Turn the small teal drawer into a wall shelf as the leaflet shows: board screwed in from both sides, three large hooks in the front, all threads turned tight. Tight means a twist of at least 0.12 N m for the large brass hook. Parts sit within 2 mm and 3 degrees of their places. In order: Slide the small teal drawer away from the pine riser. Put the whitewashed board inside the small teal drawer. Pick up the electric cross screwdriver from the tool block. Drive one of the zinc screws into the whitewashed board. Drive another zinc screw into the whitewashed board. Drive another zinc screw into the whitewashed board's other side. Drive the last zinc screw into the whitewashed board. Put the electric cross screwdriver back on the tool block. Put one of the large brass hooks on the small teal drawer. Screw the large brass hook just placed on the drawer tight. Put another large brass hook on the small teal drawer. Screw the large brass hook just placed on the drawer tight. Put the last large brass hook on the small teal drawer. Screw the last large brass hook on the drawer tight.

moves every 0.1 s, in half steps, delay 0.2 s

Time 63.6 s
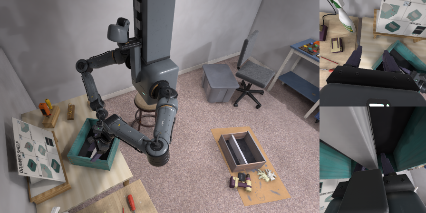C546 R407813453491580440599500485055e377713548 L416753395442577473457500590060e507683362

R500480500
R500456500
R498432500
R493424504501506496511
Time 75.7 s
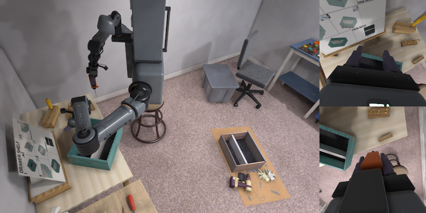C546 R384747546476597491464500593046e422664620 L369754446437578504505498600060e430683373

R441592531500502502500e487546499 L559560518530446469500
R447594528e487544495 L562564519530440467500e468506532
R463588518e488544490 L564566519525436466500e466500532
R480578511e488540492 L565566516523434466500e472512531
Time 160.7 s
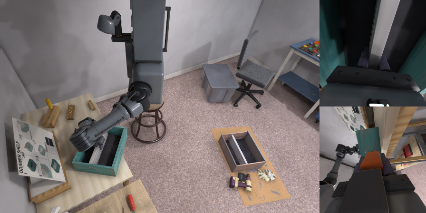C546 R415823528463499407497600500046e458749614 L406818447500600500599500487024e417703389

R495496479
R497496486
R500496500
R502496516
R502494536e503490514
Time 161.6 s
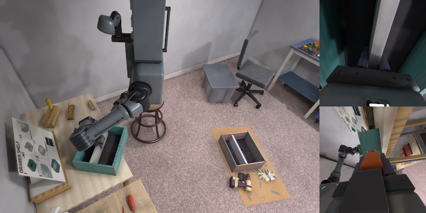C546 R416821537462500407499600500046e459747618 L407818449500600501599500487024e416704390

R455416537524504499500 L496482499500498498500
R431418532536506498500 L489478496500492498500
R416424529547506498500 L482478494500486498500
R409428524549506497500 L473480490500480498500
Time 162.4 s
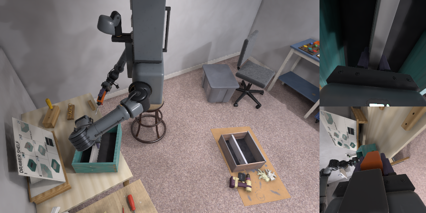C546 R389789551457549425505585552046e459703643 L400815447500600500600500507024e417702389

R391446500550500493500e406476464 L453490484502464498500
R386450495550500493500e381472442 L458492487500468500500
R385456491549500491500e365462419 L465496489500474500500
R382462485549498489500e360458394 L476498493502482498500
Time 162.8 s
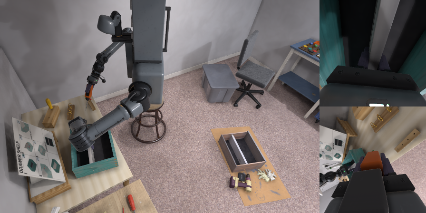C546 R366777552460577450509558581046e445696640 L390815443500600500593500537024e417703389

R380470484548498487500e365454370 L482500494502488498500
R385478480546498486500e382454354 L491500496502494498500
R396482482540498487500e405464347 L496500499
R421488485531498491500 L498498500
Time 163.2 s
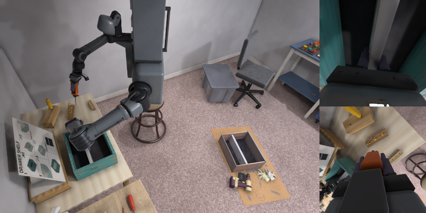C546 R337769550469594486511518598046e409684609 L385817442500600500587500550024e416704391

R446494487521498493500 L500504500502498502536
R472500492511500495500
L502500500
hold
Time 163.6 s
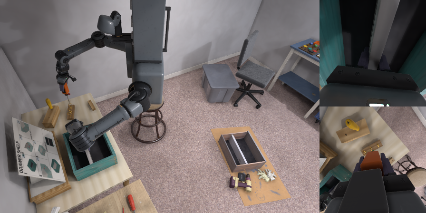C546 R324767548475597502510500599046e399681587 L385818442499600501587501550024e416705390

hold
R500500498
L500498500
L500488500
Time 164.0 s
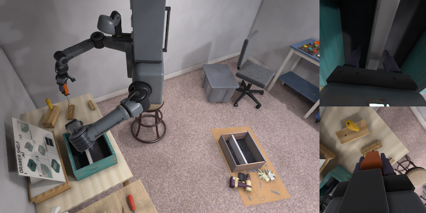C546 R324767547475597503510500599046e399681587 L385818442499600501587500550060e416705390

L500472500
L500448498500498500500
L499428496498496502500
L495424487500486508500
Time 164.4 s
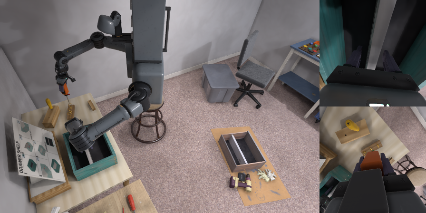C546 R324767547475597502510500599046e399681587 L385812442499600501586500551060e417702388

L494430475499472515500e526458461
L491440459499454523500
L486450448501440533500
L487456439504436538500
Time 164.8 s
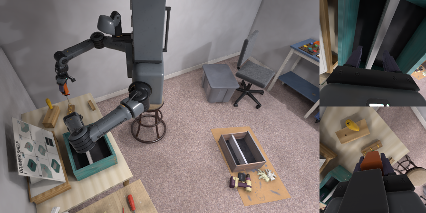C546 R324767547475597502510500599046e399681587 L384797437490600499577508564060e421695382

L487456439509434539500
L487456439515434540500
L489456439520438543500
L489458439522442542500
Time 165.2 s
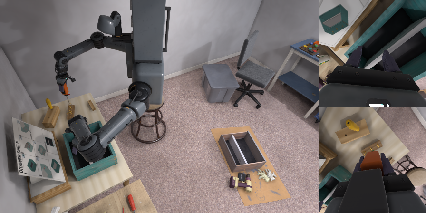C546 R324767547475597502510500599046e399681587 L381786422461592492525519595060e439692367

L490460445523448540500
L491468459519462531500
L494478473513474520500
L495488487507488511500
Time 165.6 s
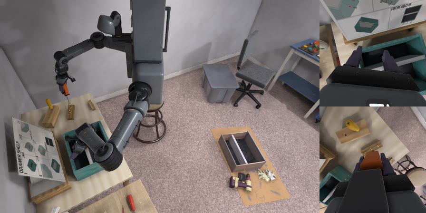C546 R324767547475597502510500599046e399681587 L379777410440579487483504598060e458692359

hold
hold
L500500500500500500500
B500500501
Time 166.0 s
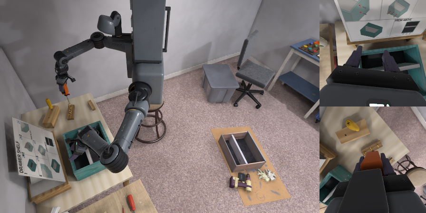C546 R324767547475597502510500599046e399681587 L378776409437577486478500597060e461692358

B505503510
B515508526
B524512541
B527514548
B524512544
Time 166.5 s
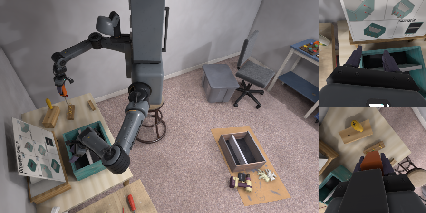C546 R318767536475597501505500600046e388681577 L380776400438577482472500596060e466692353

B517508529
hold
hold
hold
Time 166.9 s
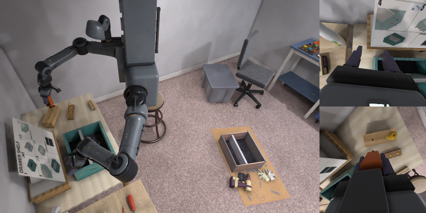C546 R306767511475597498494500600046e374681563 L382776384440577476462500592060e473692347

hold
hold
hold
R485498499
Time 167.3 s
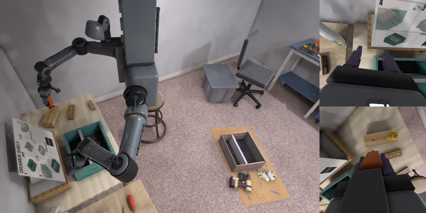C546 R306767512475597498494500600046e374681563 L382776384441577476462500592060e472692347

R467498501
R451502501
R443508500
R449516501502498500500
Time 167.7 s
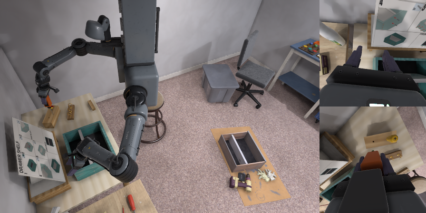C546 R303767512475597498494500600046e374682560 L382776384441577476462500592060e472692347

R461518500
R480516500
R494512499500500502500
R500506500
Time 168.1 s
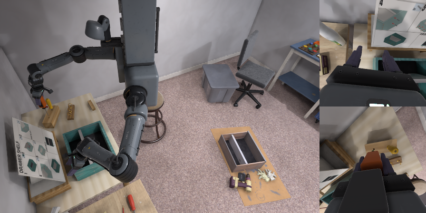C546 R292771512476597498493500600046e374687545 L382776384441577476462500592060e472692347

R500502500
hold
hold
hold
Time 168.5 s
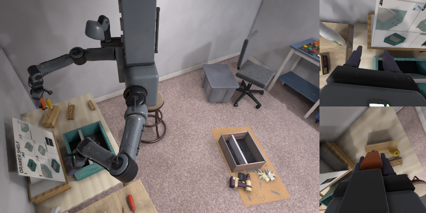C546 R291773512475597499493500600046e374689544 L382776384441577476462500592060e472692347

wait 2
R500500500
R500504500
R502508500
R502512500
R500518502
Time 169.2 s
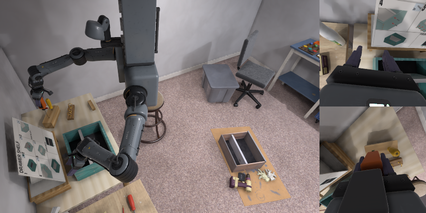C546 R292774512475597499493500600046e374689544 L382776384441577476462500592060e472692347

R500524502
R500532500
R500538498
R500540500
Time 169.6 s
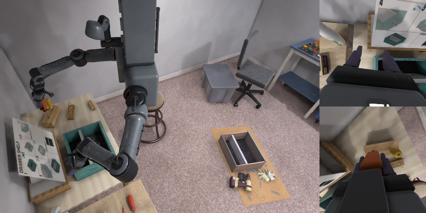C546 R292779513475597499493500600046e374692544 L382776384441577476462500592060e472692347

R500542500
R500536500
R500526500
R500514500
